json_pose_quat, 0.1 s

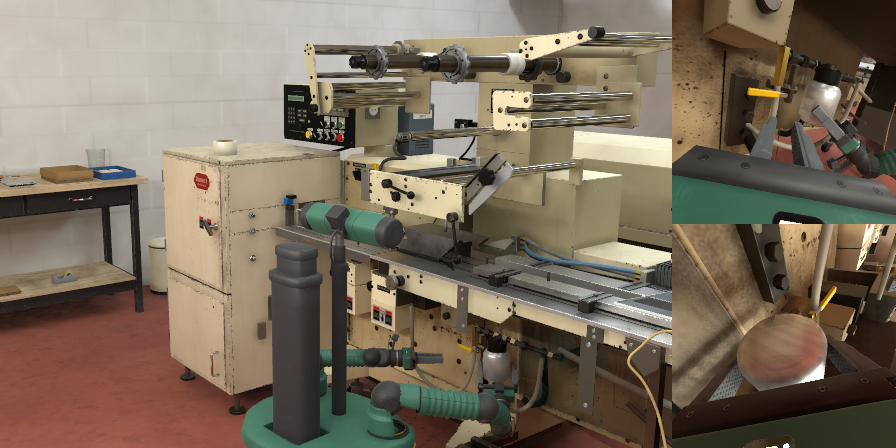R 705 -127 512, 61 57 55, -68 73 -1, 109. L 617 74 507, 74 -67 0, -67 -74 0, 24. Base. Camera -1600 -1817 1622, 65 73 -20, 75 -66 0
{"right": {"position": [0.705, -0.127, 0.512], "rotation": [0.819, -0.177, 0.441, 0.322], "gripper": 0.109}, "left": {"position": [0.617, 0.074, 0.507], "rotation": [0.254, 0.661, -0.255, 0.658], "gripper": 0.024}, "base": [0.000, 0.000, 0.000]}

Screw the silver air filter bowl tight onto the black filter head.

{"right": {"position": [0.706, -0.128, 0.514], "rotation": [0.859, -0.106, 0.464, 0.190]}, "left": {"rotation": [0.254, 0.662, -0.255, 0.658]}}
